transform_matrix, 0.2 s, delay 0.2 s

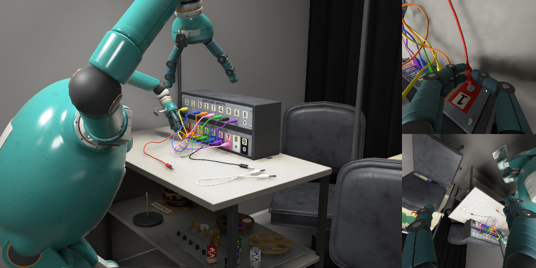R 280 -402 392, 25 25 -94, -83 55 -7, 126, tips 0 -75 146, 12 74 147, -12 74 147. L 494 560 44, 26 -50 -83, -13 83 -54, 6, tips 0 12 145, 12 -12 146, -12 -11 146. Base. Camera -26 -1320 490, 31 92 -23, 95 -32 0
right matrix: -0.502 -0.829 0.245 0.280 -0.795 0.555 0.246 -0.402 -0.340 -0.072 -0.938 0.392; gripper: 0.126; thumb: 0.000 -0.075 0.146; index: 0.012 0.074 0.147; middle: -0.012 0.074 0.147
left matrix: -0.957 -0.129 0.261 0.494 -0.248 0.830 -0.499 0.560 -0.152 -0.542 -0.826 0.044; gripper: 0.006; thumb: 0.000 0.012 0.145; index: 0.012 -0.012 0.146; middle: -0.012 -0.011 0.146
base: 0.000 0.000 0.000

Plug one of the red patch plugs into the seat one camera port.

left matrix: -0.956 -0.130 0.261 0.506 -0.249 0.830 -0.499 0.562 -0.152 -0.543 -0.826 0.044; gripper: 0.000; thumb: 0.000 -0.008 0.135; index: 0.012 0.003 0.139; middle: -0.012 0.008 0.137
